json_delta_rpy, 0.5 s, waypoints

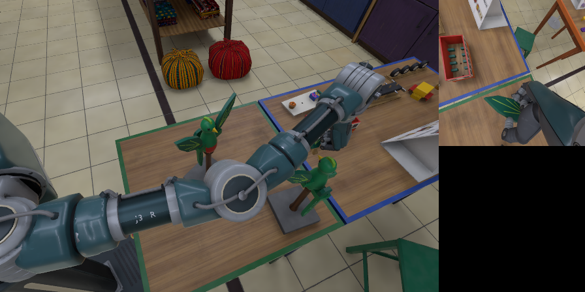R 715 -302 236, -6 55 -84, 28 -79 -54, 22, tips 16 21 106, 17 72 107, 6 45 63, -10 43 56, -22 41 51. Base. Camera 233 -422 748, 39 42 -81, 76 -65 3

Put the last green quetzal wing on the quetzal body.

{"arm": {"position": {"x": -3.1, "y": -70.7, "z": 70.0}, "rotation": {"roll": 30.0, "pitch": -11.2, "yaw": -9.0}, "grip": 0.07, "thumb": {"thumb_x": 0.9, "thumb_y": 7.6, "thumb_z": -2.4}, "index": {"index_x": 1.1, "index_y": -7.8, "index_z": -2.6}, "middle": {"middle_x": 0.0, "middle_y": 0.1, "middle_z": 0.0}, "ring": {"ring_x": -0.2, "ring_y": 0.3, "ring_z": -0.2}, "little": {"little_x": 0.8, "little_y": -0.9, "little_z": 0.7}}, "base": {"forward": 0.0, "left": -0.1, "turn_left": 0.0}}
